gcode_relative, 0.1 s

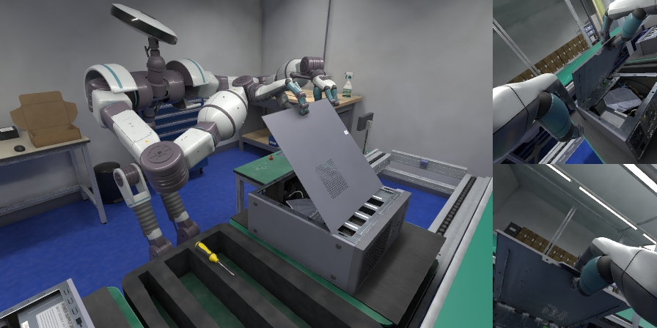R 727 80 1282, 78 -12 -62, 60 -14 79, 0, tips 21 50 152, 31 65 154, 6 66 154. L 717 342 1221, 27 -21 -94, -77 54 -34, 24, tips 21 -27 153, 22 -89 155, 9 -54 93. Base. Camera 1106 -746 1496, -54 74 -41, 81 59 -1

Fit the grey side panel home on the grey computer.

T1 G91 G1 X-15.1 Y2.2 Z-18.4 A-0.7 B-3.0 C0.2 S0.0
T2 G91 G1 X0.0 Y0.0 Z0.0 A0.0 B0.0 C0.0 S23.7
